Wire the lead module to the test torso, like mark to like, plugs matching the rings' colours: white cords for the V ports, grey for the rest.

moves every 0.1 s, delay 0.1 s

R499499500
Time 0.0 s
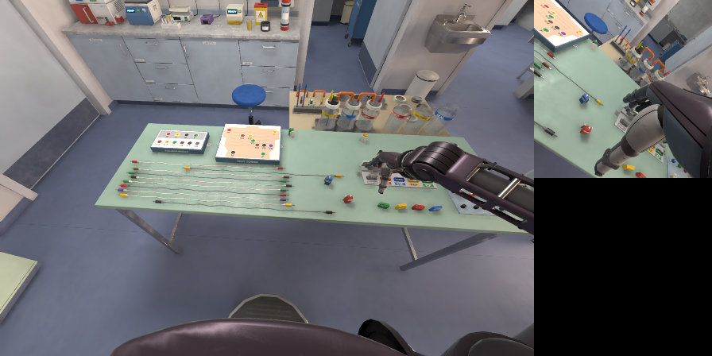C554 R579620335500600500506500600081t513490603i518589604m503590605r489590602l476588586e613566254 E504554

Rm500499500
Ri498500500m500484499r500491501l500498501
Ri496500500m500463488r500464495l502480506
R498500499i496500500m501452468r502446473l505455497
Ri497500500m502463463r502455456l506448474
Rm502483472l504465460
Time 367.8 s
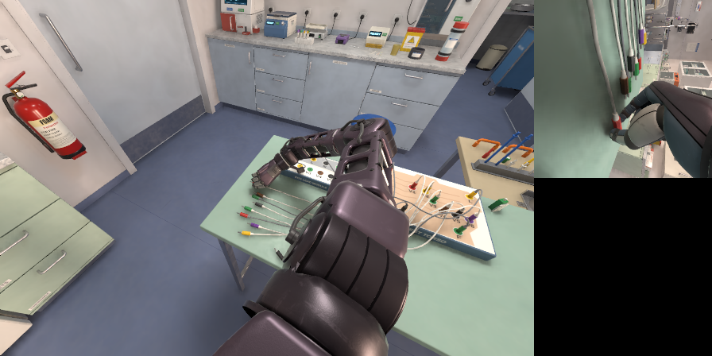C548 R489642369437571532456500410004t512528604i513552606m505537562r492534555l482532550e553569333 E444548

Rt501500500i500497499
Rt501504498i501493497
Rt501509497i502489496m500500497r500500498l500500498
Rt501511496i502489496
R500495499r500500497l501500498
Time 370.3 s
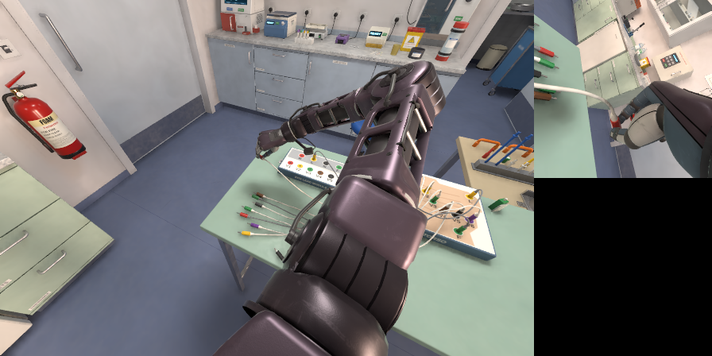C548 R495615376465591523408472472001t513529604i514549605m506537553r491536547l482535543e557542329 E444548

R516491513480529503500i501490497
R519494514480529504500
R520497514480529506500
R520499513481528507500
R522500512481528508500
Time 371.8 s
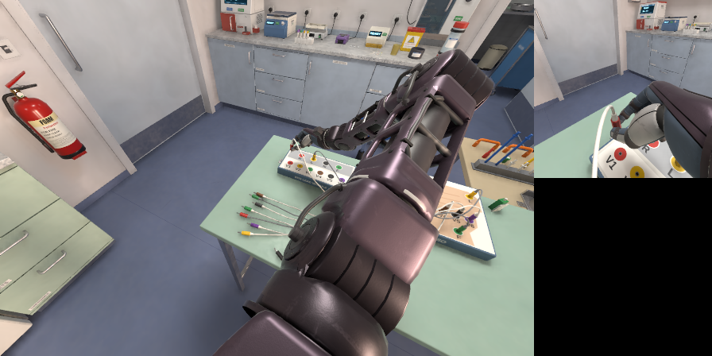C548 R523617389430571502498495600001t512530604i513549606m506537553r491536547l482535543e564538323 E444548

R499510499498505502500t502510497
R499508499499502501500
R499506500
hold
R499501499
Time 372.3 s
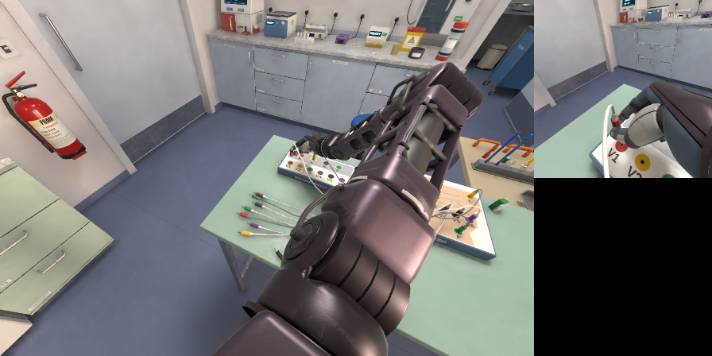C548 R523623389427568506508500600001t513530604i513549606m506537553r491536547l482535543e565542324 E444548

hold
hold
hold
R500506499499500498500
R501513499498500496500
R500513499498500497500
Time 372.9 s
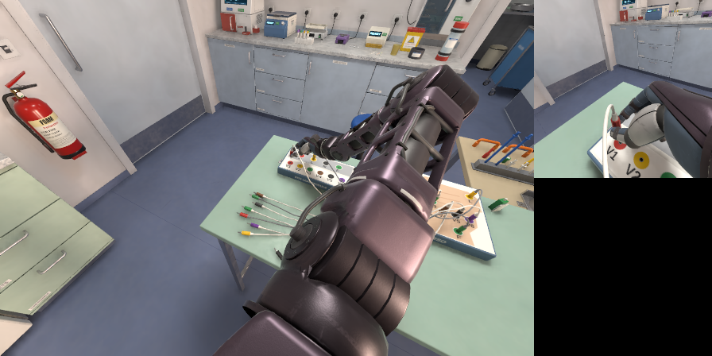C548 R523625389429570505508500600001t513530604i513549606m506537553r491536547l482535543e564543324 E444548

R499509499
R499507499
R499505499
R499503499
R499502499
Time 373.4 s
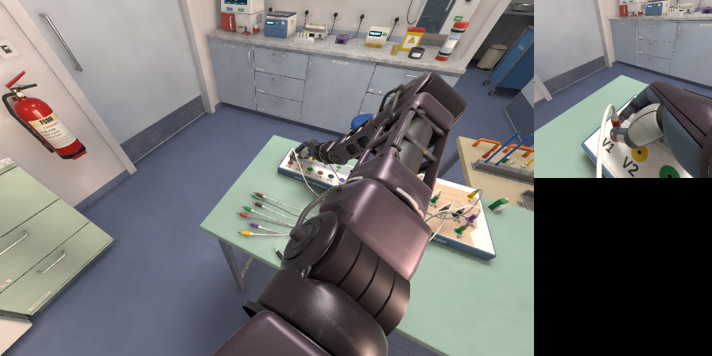C548 R523630389430571505508502600001t513530604i513549606m506537553r491536547l482535543e563546326 E444548

hold
hold
hold
R498503499
R498506499
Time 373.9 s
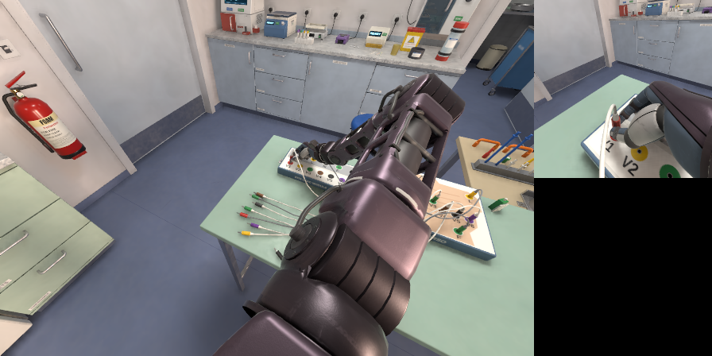C548 R523630389430571505508502600001t513530604i514549606m506537553r491536547l482535543e563546326 E444548

R498507499t502511496i501489496
R499507499t501513496i502487495
Rt500514495i502484494
Rt499516494i503482493
Rt499518492i504480491
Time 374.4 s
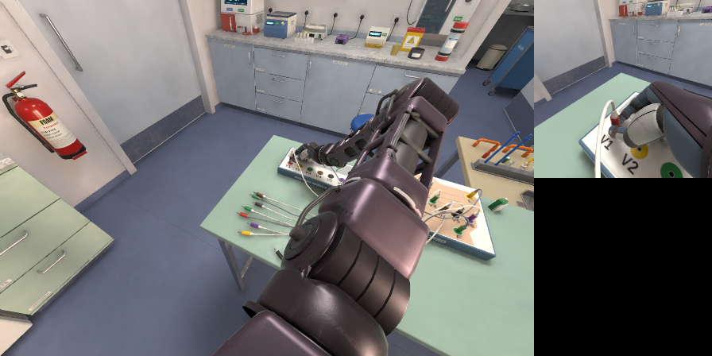C548 R523632389430571505508501600000t516530604i513549606m506537553r491536547l482535543e563548327 E444548

Rt499520491i504479490
Rt500522490i505477489
R498502499t500524489i505476488
R498500499t499518492i503481491
Rt499506498i501493498
Rt500499500i499501500
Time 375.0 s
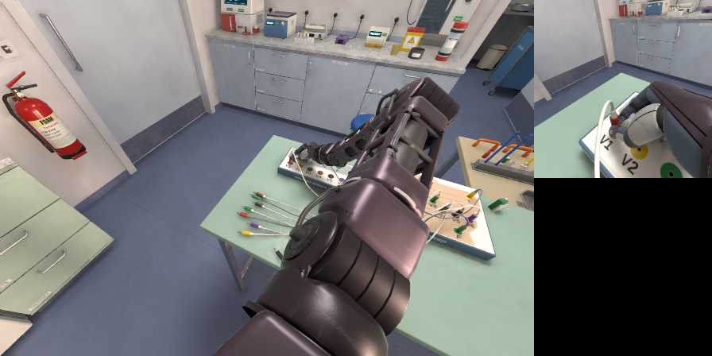C548 R523632389430571505508502600000t515530604i515549606m506537553r491536547l482535543e563548327 E444548

Rt500497500i498503500
Rt500497500i499503500
hold
hold
Rt499499500i499502499m500498503r500500502l500500502
R499498499500500499500m500499506r500498505l501498504
